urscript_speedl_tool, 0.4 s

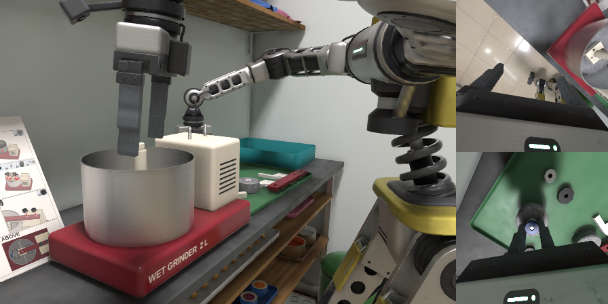R -108 264 1130, 0 100 0, 90 0 43, 26. L -99 68 422, -10 100 0, 4 0 100, 110. Base. Camera 348, 0 20 98, 100 -3 0

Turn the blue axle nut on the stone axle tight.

speedl(in_tool([0.000, 0.001, 0.001, 0.01, 0.00, 2.11]), a=5) # right
rq_move(255) # right
speedl(in_tool([0.000, 0.000, 0.000, 0.00, 0.00, 0.00]), a=5) # left
rq_move(0) # left
set_base([0.000, 0.000, 0.000])
